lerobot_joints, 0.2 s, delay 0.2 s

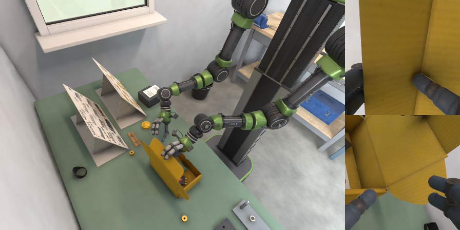R joints 14 3 81 45 -78 -43, 603 -161 960, 77 61 -22, 45 -27 85, 62, tips 0 -40 146, 12 39 146, -12 38 146. L joints -31 11 81 -31 -54 43, 688 -2 1049, 100 4 -4, -4 1 -100, 32, tips 0 21 143, 12 -28 146, -12 -28 146. Torso joints 770. Base. Camera 966 298 1829, -45 -47 -76, -78 62 8
{"right_j1.pos": 13.6, "right_j2.pos": 3.0, "right_j3.pos": 81.4, "right_j4.pos": 44.6, "right_j5.pos": -77.9, "right_j6.pos": -42.9, "right_grip.pos": 49, "right_thumb_x.pos": 0.0, "right_thumb_y.pos": -40.2, "right_thumb_z.pos": 145.6, "right_index_x.pos": 11.5, "right_index_y.pos": 38.9, "right_index_z.pos": 146.0, "right_middle_x.pos": -11.5, "right_middle_y.pos": 38.5, "right_middle_z.pos": 146.4, "left_j1.pos": -31.0, "left_j2.pos": 10.9, "left_j3.pos": 81.5, "left_j4.pos": -30.8, "left_j5.pos": -54.0, "left_j6.pos": 42.9, "left_grip.pos": 26, "left_thumb_x.pos": 0.0, "left_thumb_y.pos": 21.3, "left_thumb_z.pos": 143.4, "left_index_x.pos": 11.5, "left_index_y.pos": -28.1, "left_index_z.pos": 145.9, "left_middle_x.pos": -11.5, "left_middle_y.pos": -28.1, "left_middle_z.pos": 146.3, "t1.pos": 769.7, "forward.pos": 0.0, "left.pos": 0.0, "turn_left.pos": 0.0}

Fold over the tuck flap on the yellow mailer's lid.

{"right_j1.pos": 15.4, "right_j2.pos": 1.0, "right_j3.pos": 83.5, "right_j4.pos": 59.0, "right_j5.pos": -80.2, "right_j6.pos": -11.4, "right_grip.pos": 50, "right_thumb_x.pos": 0.0, "right_thumb_y.pos": -39.9, "right_thumb_z.pos": 145.5, "right_index_x.pos": 11.5, "right_index_y.pos": 39.3, "right_index_z.pos": 146.1, "right_middle_x.pos": -11.5, "right_middle_y.pos": 38.5, "right_middle_z.pos": 146.3, "left_j1.pos": -34.4, "left_j2.pos": 7.6, "left_j3.pos": 68.4, "left_j4.pos": -70.6, "left_j5.pos": -35.0, "left_j6.pos": 81.9, "left_grip.pos": 9, "left_thumb_x.pos": 0.0, "left_thumb_y.pos": 17.3, "left_thumb_z.pos": 142.4, "left_index_x.pos": 11.5, "left_index_y.pos": -20.5, "left_index_z.pos": 144.9, "left_middle_x.pos": -11.5, "left_middle_y.pos": -19.7, "left_middle_z.pos": 145.3, "t1.pos": 769.4, "forward.pos": 0.2, "left.pos": -0.2, "turn_left.pos": 0.0}
